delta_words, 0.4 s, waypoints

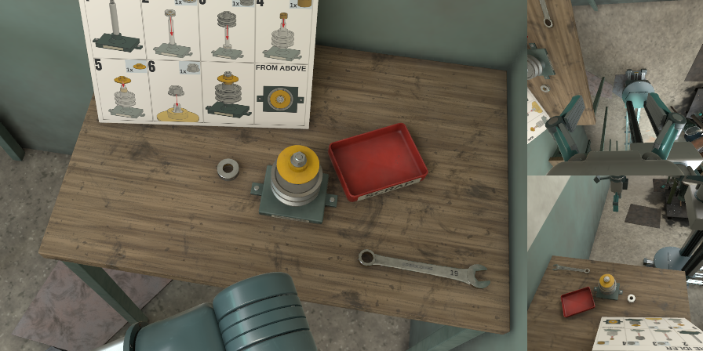R 1 699 85, 0 100 0, -17 0 -99, 96. Base. Camera 1008, 0 91 42, 100 0 0

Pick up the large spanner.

R left 1 tipaway 0 B557500500
